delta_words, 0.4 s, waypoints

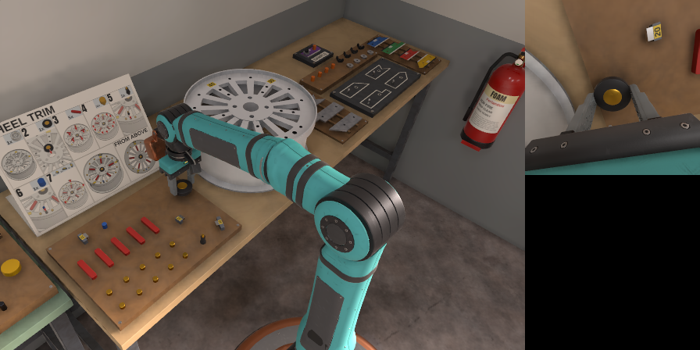R -161 881 842, 0 100 0, -65 0 -76, 55. Base. Camera 919, 6 70 71, 100 -8 0

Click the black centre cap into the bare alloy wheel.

R right 16 up 134 away 22 tipaway 0 close 9 B500500500
